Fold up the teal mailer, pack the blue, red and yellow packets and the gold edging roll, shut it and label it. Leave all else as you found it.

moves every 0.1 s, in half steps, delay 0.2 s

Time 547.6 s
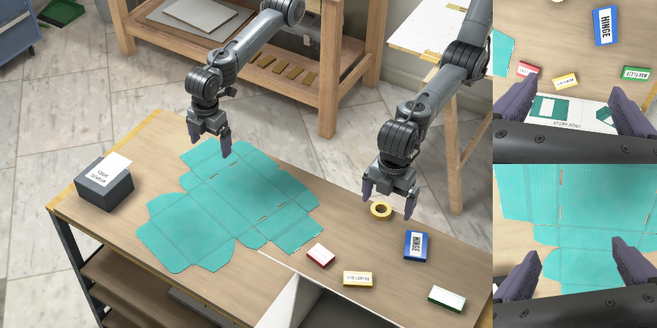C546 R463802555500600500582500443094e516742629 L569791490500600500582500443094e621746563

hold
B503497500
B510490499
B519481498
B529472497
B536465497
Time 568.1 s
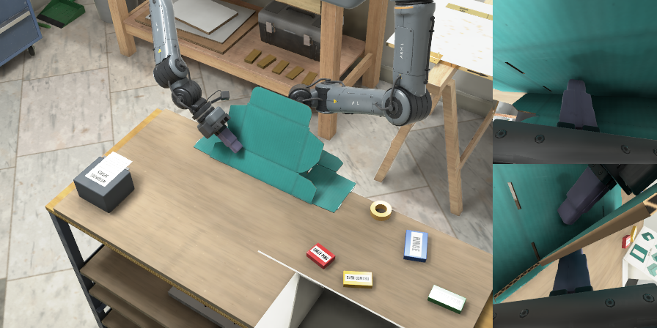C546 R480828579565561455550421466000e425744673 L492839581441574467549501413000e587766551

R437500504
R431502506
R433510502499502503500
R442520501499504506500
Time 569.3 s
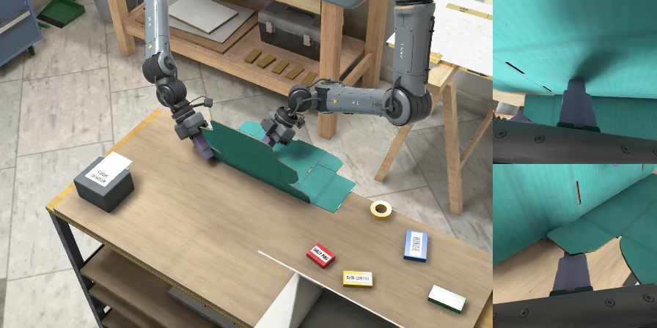C546 R458834579545571446560431459000e423740678 L492839581441574468549501413000e587766551

R567476498497506507500
R564482476496506508500
R552492460496506508500
R537500458499504506500
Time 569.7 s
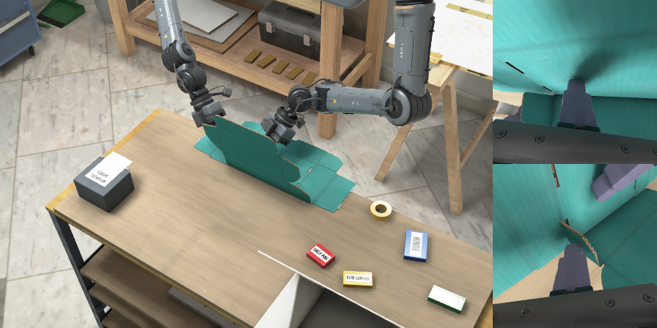C546 R470831584538573443562434457000e425740686 L492839581441574467549501413000e587766551

R520502472499502503500
R507502496
R502502525e495490513
R505502547e492482527
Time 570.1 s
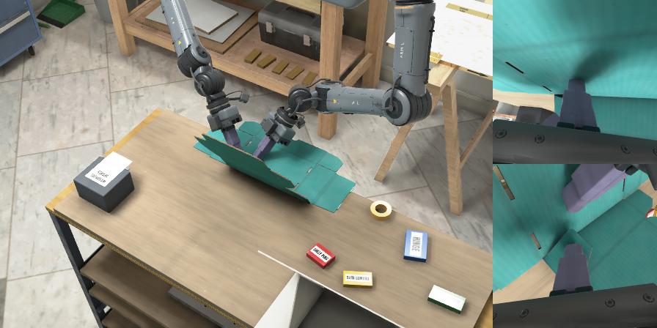C546 R479830576533573440563436456000e428746681 L492839581441574468549501413000e587766551

R506502559e495478539
R507502563e498476543
R500500560e495472539
R493502553e494474533
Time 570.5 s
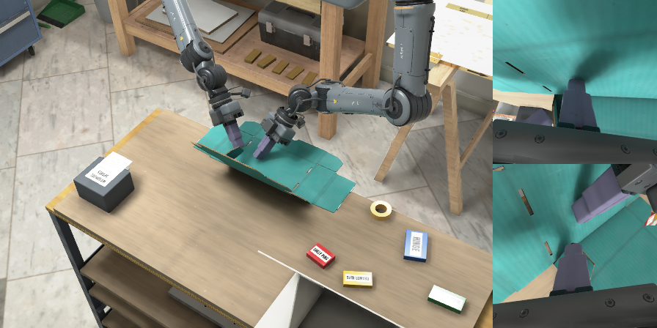C546 R480830584533573440563436456000e428743687 L492839581441574468549501413000e587766551

R493500532e496484519
Re499494506
hold
hold
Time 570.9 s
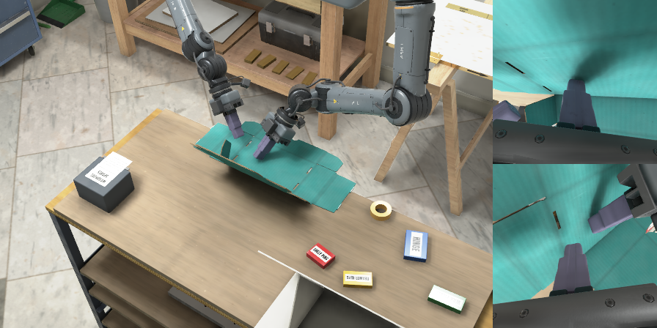C546 R479830595533573440563436456000e427738693 L492839581441574467549501413000e587766551

hold
hold
R499502503
R499502506
hold
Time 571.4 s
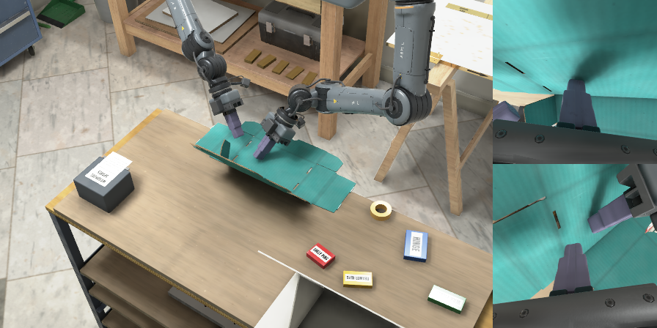C546 R479830595533573440563436456000e427738693 L492839581441574468549501413000e587766551

R499500503
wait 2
R499496503 L503522501
R499484503e500484500 L503510501e498488504
R499470503e500468500 L503492501e498470504
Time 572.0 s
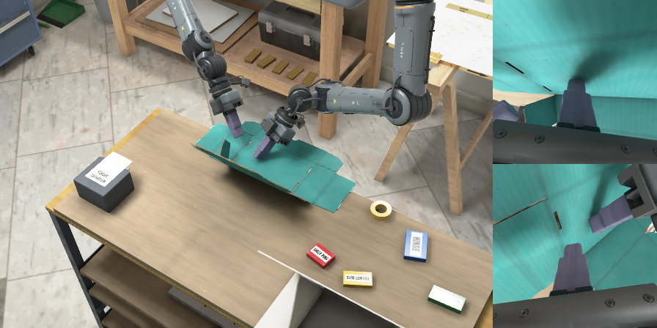C546 R479830595533573440563436456000e427738693 L492839581441574468549501413000e587766551

R500456500e500456500 L503470501e501458502
R500448500e498452501 L500450500e501454497
R499452498e498454501 L500450500e501456497
R499458498e500458500 L500456500e502458499
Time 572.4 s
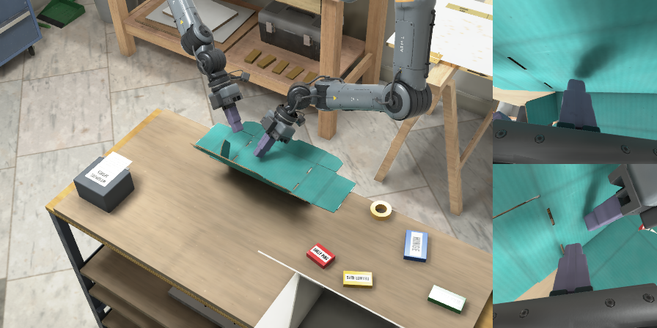C546 R479823595533573440563436456000e426732694 L492835581442575468548500413000e587761551

R500462500e502460499 L503460501e500460500
R500464500e500460500 L500462500e498460501
R500464500e502462499 L498464501e499460503
R500470500e503464498 L500470500e499460506
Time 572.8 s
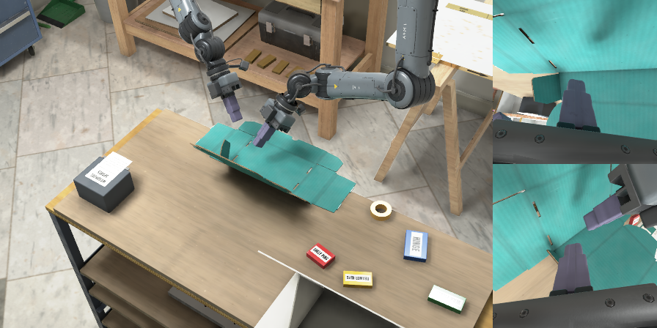C546 R479813595533573440563436456000e426722694 L492825581442575468548500412000e587751551

R501486502e503478498 L500484500e499472506
hold
hold
hold
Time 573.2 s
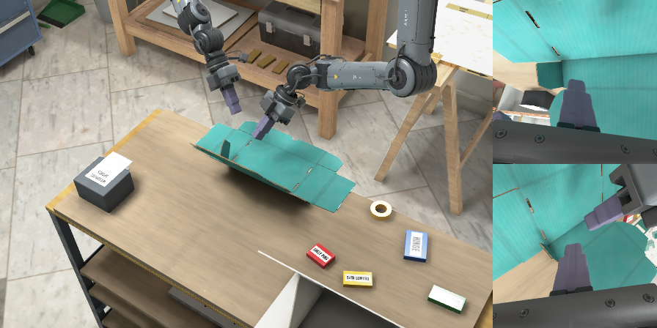C546 R479807595533573440563436456000e427714693 L492819581442575468548500412000e587743552

hold
R517510510498502508500 L507508496512496497500
R537522523498506518500 L512518489524492493500
R560532534496508527500 L517522486529490490500
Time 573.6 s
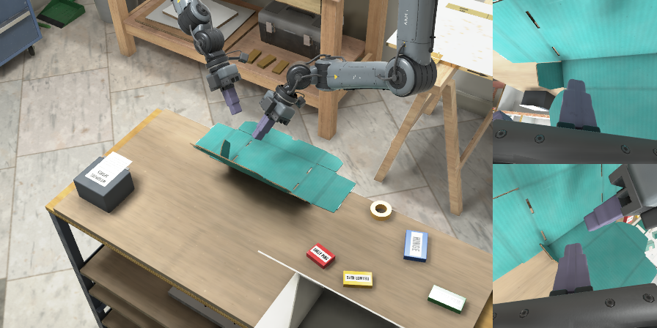C546 R479807595533573440563436456000e427715693 L492819581442575468548500412000e587743552

R567540542497510531500 L515522487532490490500
R570542547496510534500 L514522488532490490500
R573544547498510536500 L517522486531490489500
R571546544498512536500e612568504 L515520487531490489500
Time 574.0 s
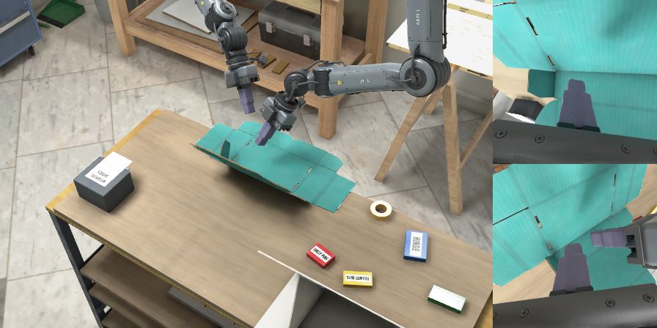C546 R490813602516576437571447454000e436723697 L495823579449584480555514418000e597743552

R567548539498512536500 L515522487532490490500
R564556527498510536500 L515524487530490491500e506504508
R562564516498510536500 L517522489532490490500e498504504
R551566504498510533500 L515522487531490489500
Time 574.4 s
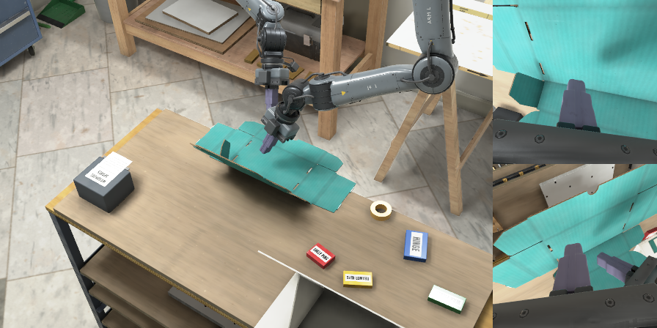C546 R505823611491576436579466449000e460737699 L498828575456590497563528428000e602743555

R539566497499508527500 L515522487531490489500
R517564493498504516500 L512526489528492491500
R500560490 L510528490522492493500
R485540486 L505532497514496495500
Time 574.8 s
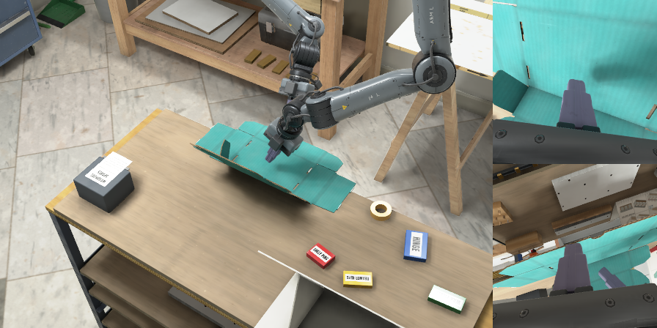C546 R517838613469570436581484444000e488746691 L502833573463592515571538441000e601744556

R486518483 L500534500
R491506487 L500532500
L500524500
L500522500
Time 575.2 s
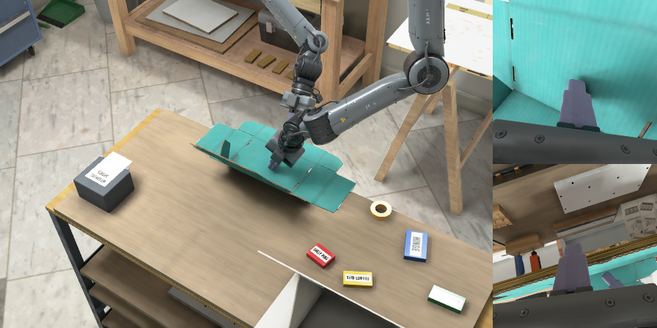C546 R515847610468569436581486444000e493748685 L503840571466591524575542448000e597745557

hold
hold
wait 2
R498498501
hold
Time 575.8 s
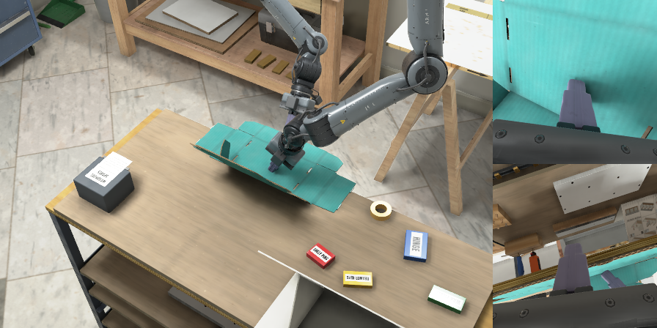C546 R515847609468569436581486444000e493748685 L503841571465590525574543448000e596745557

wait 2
R493482493
R487466485e470498506
R483454482
R480446477
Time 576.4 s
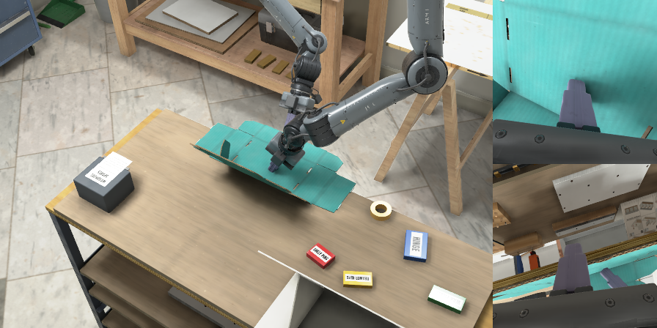C546 R515844608468570436581486444000e492748685 L503841571465590525574543448000e596745557

R476446468
R471454461
R466468453
R461482447
